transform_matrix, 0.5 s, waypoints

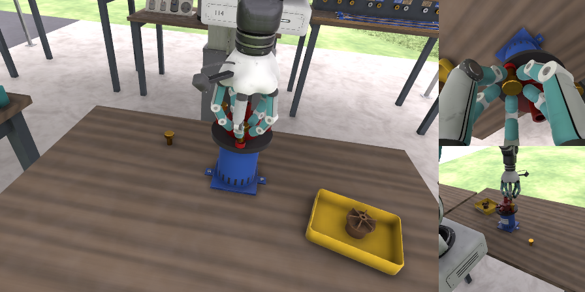R 600 87 194, -9 0 -100, -99 11 9, 31, tips 0 -23 146, 22 -7 147, 14 19 146, -14 19 147, -23 -8 147. Base. Camera 1047 107 475, -79 -11 -60, -19 98 7
matrix: -0.104 -0.990 -0.090 0.600 -0.994 0.105 -0.003 0.087 0.012 0.089 -0.996 0.194; gripper: 0.031; thumb: 0.000 -0.023 0.146; index: 0.022 -0.007 0.147; middle: 0.014 0.019 0.146; ring: -0.014 0.019 0.147; little: -0.023 -0.008 0.147
base: 0.000 0.000 0.000

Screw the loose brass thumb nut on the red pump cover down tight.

matrix: -0.315 -0.945 -0.086 0.599 -0.949 0.317 -0.003 0.087 0.030 0.080 -0.996 0.194; gripper: 0.009; thumb: 0.000 -0.016 0.146; index: 0.013 -0.005 0.145; middle: 0.008 0.011 0.145; ring: -0.009 0.012 0.145; little: -0.014 -0.005 0.145
